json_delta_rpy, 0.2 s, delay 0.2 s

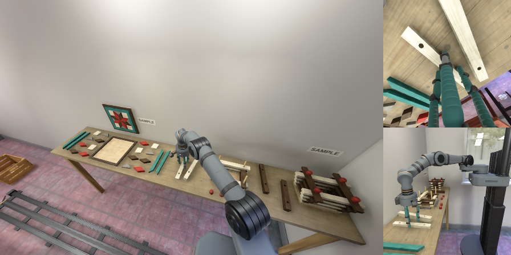R 569 408 24, 0 -1 -100, -3 -100 1, 58. Base. Camera 22 192 868, 74 21 -64, 27 -96 0

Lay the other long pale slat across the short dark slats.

{"arm": {"position": {"x": -0.3, "y": 0.2, "z": -1.9}, "grip": 0.14}}
